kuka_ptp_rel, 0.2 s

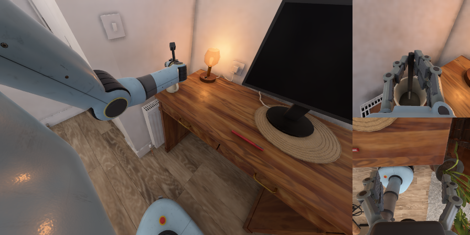R joints 29 0 86 0 -115 0, 515 -241 180, 0 0 -100, 0 -100 0, 104. L joints 21 16 61 -64 -49 -92, 592 573 166, 53 82 -23, 84 -54 0, 11. Torso joints 594. Camera 127 56 461, 47 47 -74, 71 -71 0

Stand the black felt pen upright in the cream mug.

L: PTP_REL {A1 1.39, A2 -0.19, A3 -4.14, A4 -0.59, A5 1.32, A6 1.95}
L: GRIP(0.2)
